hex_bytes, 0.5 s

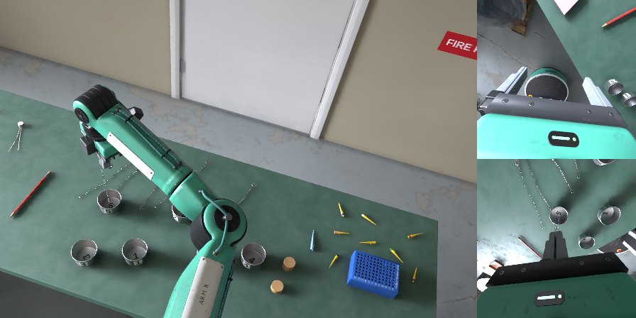R -242 937 703, -4 100 3, 65 5 -76, 1. L -569 946 485, 0 100 0, 87 0 49, 110. Camera 1138, 8 78 62, 99 -10 0

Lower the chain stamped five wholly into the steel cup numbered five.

76183FD397B580B7FFFFF800800800800800800000
